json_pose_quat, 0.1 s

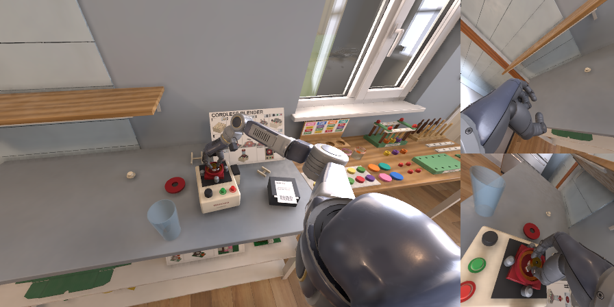R 591 -273 146, 0 2 -100, 59 81 1, 15, tips 9 31 123, 23 58 124, 11 64 126, -10 41 57, -21 41 51. L 481 319 333, 34 3 -94, -94 -8 -34, 15, tips 17 -25 106, 17 -68 108, 6 -44 74, -10 -40 66, -21 -39 59. Base. Head -33 39. Camera 104 -46 653, 65 -42 -64, -54 -84 0
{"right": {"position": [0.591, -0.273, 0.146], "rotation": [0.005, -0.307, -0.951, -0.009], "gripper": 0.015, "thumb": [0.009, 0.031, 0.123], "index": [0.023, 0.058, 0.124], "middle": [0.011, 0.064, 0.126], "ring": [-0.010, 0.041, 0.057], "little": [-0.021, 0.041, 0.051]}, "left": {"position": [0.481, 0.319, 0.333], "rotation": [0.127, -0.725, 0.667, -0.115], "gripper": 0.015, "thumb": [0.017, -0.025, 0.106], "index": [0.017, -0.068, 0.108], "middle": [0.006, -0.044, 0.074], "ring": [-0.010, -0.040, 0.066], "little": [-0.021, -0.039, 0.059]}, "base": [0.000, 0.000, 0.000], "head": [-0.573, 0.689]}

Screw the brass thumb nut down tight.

{"right": {"position": [0.593, -0.275, 0.147], "rotation": [0.001, -0.348, -0.937, -0.008], "gripper": 0.000, "thumb": [0.024, 0.068, 0.104], "index": [0.020, 0.043, 0.118], "middle": [0.005, 0.041, 0.113], "ring": [-0.010, 0.042, 0.056], "little": [-0.021, 0.040, 0.052]}, "left": {"index": [0.017, -0.068, 0.107], "little": [-0.021, -0.039, 0.058]}}
